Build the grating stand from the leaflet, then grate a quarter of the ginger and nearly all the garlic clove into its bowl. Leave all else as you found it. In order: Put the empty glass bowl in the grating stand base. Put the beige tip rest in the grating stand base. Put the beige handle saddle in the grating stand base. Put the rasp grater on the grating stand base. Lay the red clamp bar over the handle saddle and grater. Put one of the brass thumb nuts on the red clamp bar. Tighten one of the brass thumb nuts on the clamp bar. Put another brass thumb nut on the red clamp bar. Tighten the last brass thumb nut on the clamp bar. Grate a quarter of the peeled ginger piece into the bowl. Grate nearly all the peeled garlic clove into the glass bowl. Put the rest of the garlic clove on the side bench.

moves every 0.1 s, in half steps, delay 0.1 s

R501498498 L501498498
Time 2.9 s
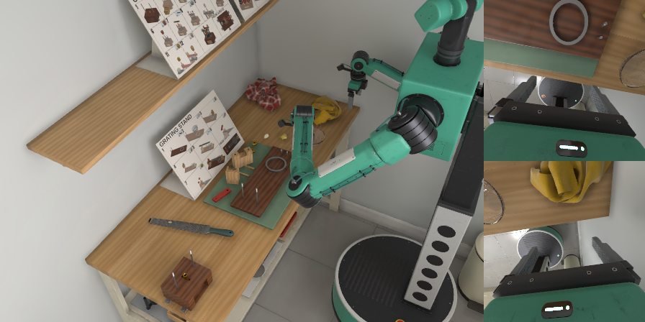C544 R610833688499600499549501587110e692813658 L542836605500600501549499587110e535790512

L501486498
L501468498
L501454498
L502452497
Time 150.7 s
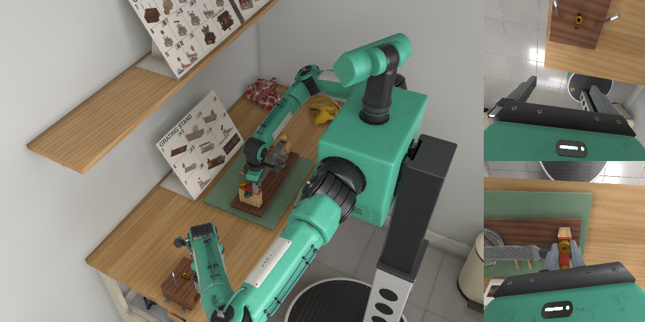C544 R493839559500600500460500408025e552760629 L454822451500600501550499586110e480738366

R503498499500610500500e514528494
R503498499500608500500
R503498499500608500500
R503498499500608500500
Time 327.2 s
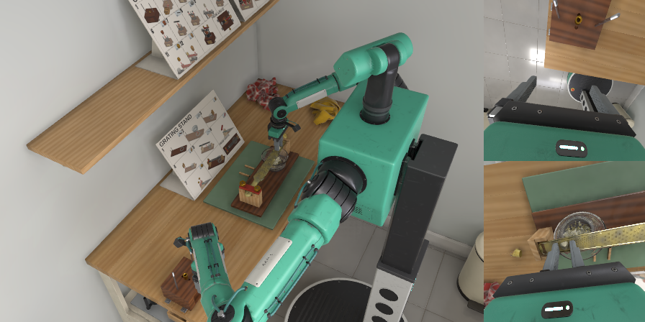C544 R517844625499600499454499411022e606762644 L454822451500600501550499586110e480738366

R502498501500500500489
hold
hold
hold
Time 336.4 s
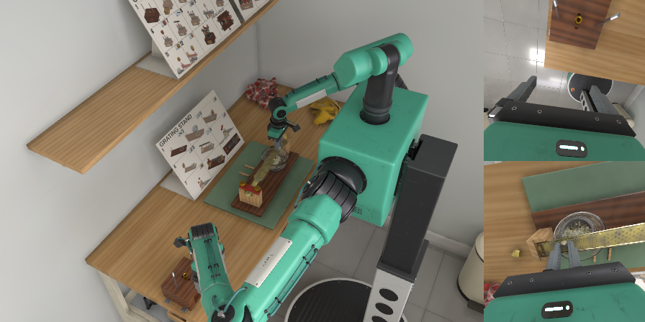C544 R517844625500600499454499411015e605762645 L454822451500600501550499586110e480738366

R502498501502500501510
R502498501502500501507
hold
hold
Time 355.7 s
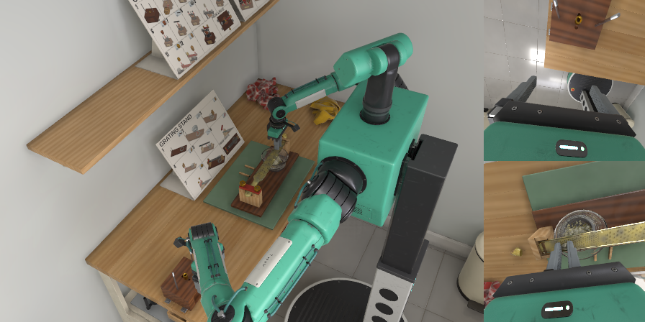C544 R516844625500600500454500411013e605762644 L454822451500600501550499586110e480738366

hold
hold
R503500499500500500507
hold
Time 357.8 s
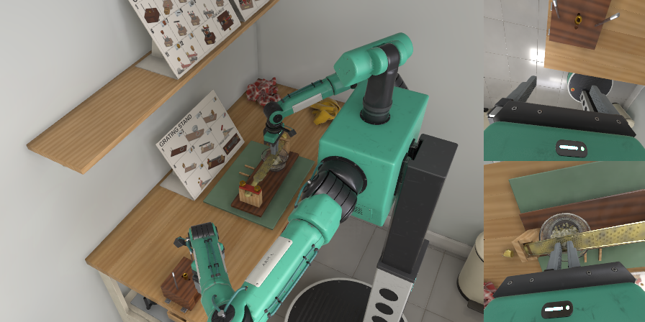C544 R512844616500600501454501411012e598766643 L454822452500600501550499586110e480739366

R498506483
R508506506
R515506519
R517506527
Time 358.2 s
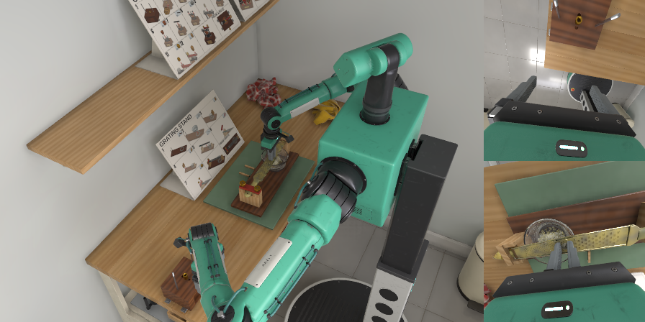C544 R509844609499600500454500411013e596768641 L454822451500600501550499586110e480738366

R519504528
R517504527
R519504528
R518506530
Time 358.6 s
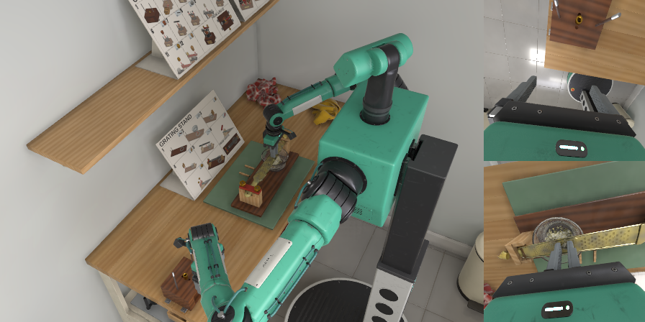C544 R512844614499600500454499411012e599766643 L454822451500600501550499586110e480739366

R519506528
R516506529
R516506529
R516506529
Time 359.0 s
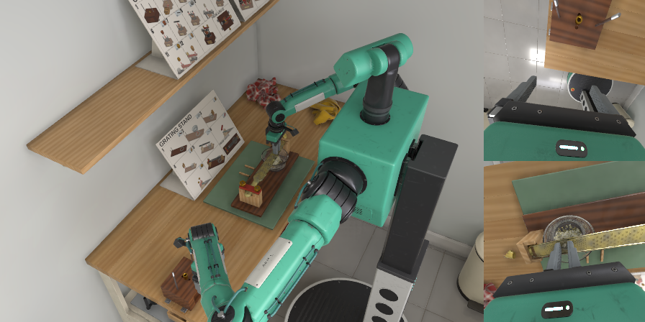C544 R515844620499600500454499411013e603764644 L454822451500600501550499586110e480739366

R516504525
R513504518
hold
hold
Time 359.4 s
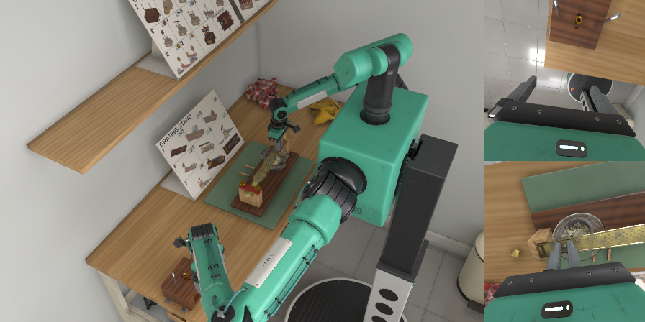C544 R517844624499600500454499411013e606763644 L454822451500600501550499586110e480739366

hold
R502502501
hold
R503500499
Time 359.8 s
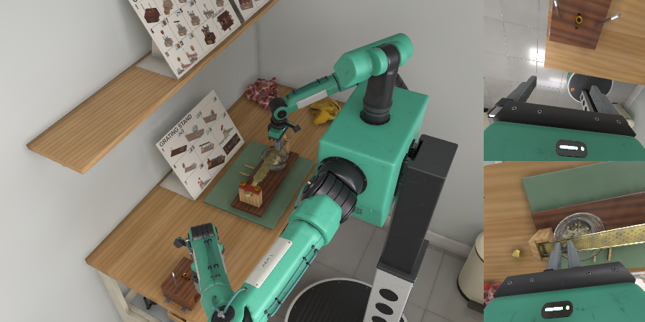C544 R517844624499600500454500411013e606762644 L454822451500600501550499586110e480739366

R503500499500500500507
hold
hold
hold
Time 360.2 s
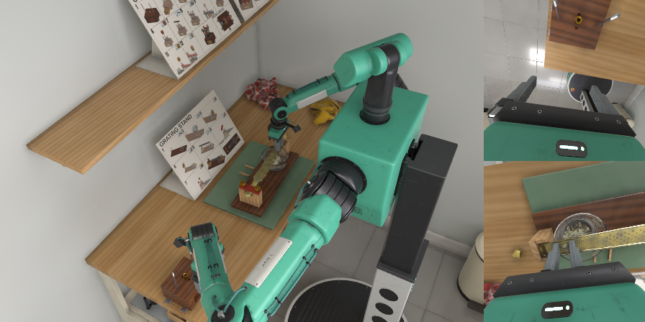C544 R518844625499600500454500411020e606763644 L454822451500600501550499586110e480739366

R500498500
R497498501
R494498503
hold
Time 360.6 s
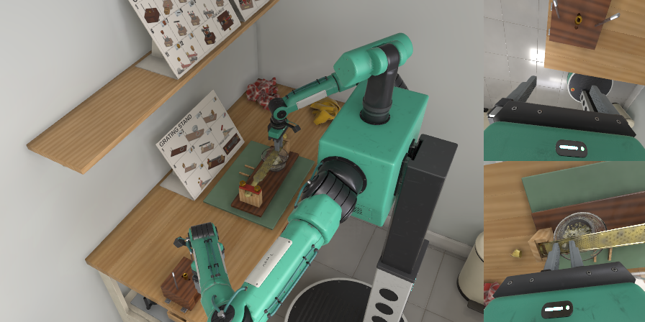C544 R517844625499600500454500411020e606763644 L454822451500600501550499586110e480738366

hold
hold
R503498499500500500491
hold
hold
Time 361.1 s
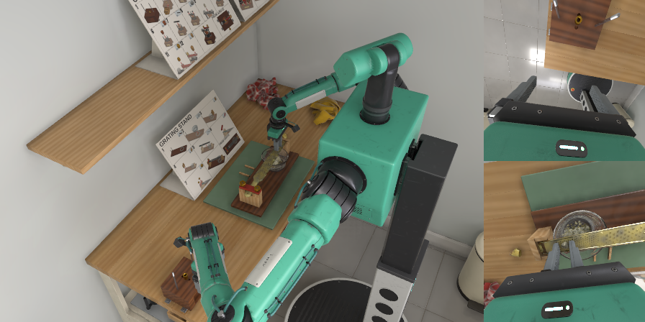C544 R516844625499600500454500411014e605763644 L454822451500600501550499586110e480738366

R502502501
R495502484
R481502456
R472502430
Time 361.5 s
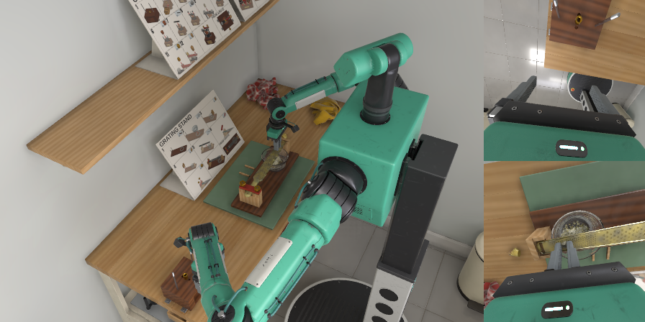C544 R515844623499600500454500411012e604763644 L454822451500600501550499586110e480738366

R467502421
R474504438
R488506468500500500500
R502508496
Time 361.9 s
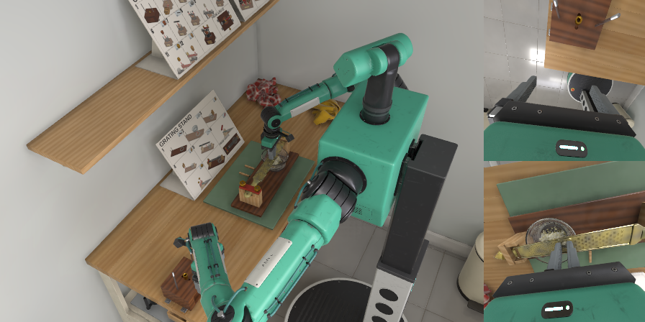C544 R510844610500600500454500411012e596768642 L454822451500600501550499586110e480739366

R511506513
R516506525
R520506531
R520506531
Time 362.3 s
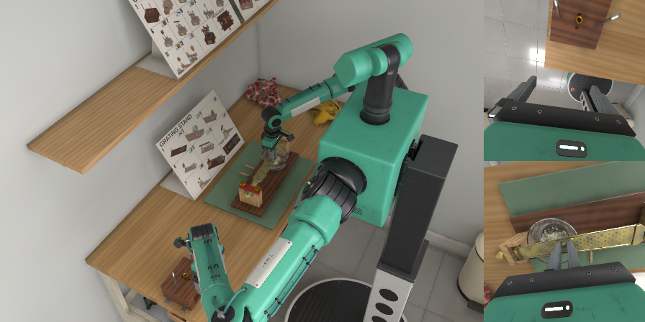C544 R510844612499600500454500411012e597768642 L454822451500600501550499586110e480739366

R518506530
R518506530
R518506530
R518506530e512486507
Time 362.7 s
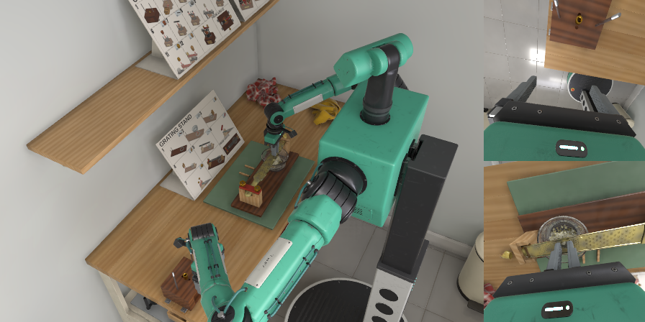C544 R513844616499600500454499411013e600766643 L454822451500600501550499586110e480739366

R519508533
R515506526
R512506516
hold
